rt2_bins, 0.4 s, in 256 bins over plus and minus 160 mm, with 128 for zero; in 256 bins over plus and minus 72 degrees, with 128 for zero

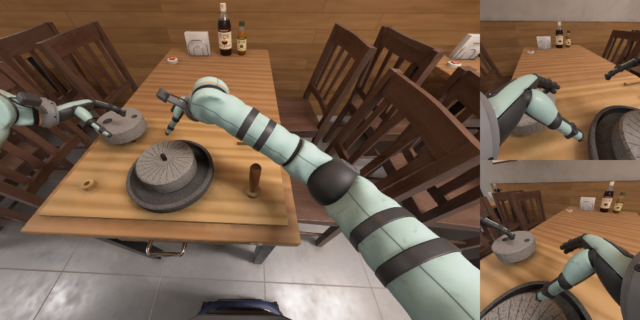R 654 198 138, -5 71 -70, 100 7 0, 81, tips 13 -10 103, 18 89 104, 3 90 105. L 643 357 139, 4 -70 -71, -100 -7 0, 81, tips 13 10 103, 18 -89 104, 4 -90 105. Base. Head 0 31. Camera 265 -3 441, 62 0 -78, 0 -100 0

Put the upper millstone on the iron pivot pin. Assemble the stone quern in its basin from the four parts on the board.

0 128 129 128 128 128 128 0 128 128 128 128 128 128 128 128 128 128 129 128 128 128 128 0 128 128 128 128 128 128 128 128 128 121 187 120 128 128
